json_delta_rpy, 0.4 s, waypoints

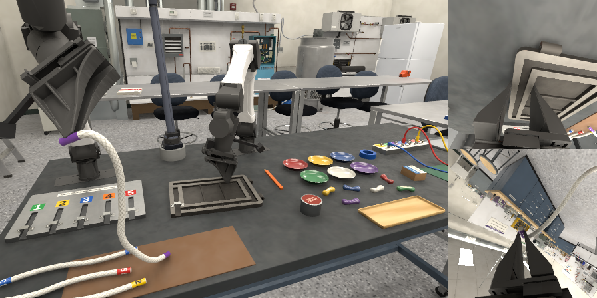R 614 -267 1168, 86 30 -40, -50 50 -71, 9. L 283 104 878, -5 -27 -96, 97 -23 2, 38. Camera 980 -224 1266, -85 39 -35, 41 91 0

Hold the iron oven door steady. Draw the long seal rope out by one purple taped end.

{"right": {"position": {"x": -0.2, "y": 2.4, "z": 0.9}, "rotation": {"roll": -0.3, "pitch": -0.4, "yaw": 0.4}, "grip": 0.00}, "left": {"position": {"x": -0.3, "y": 0.2, "z": 0.2}, "grip": 0.80}}
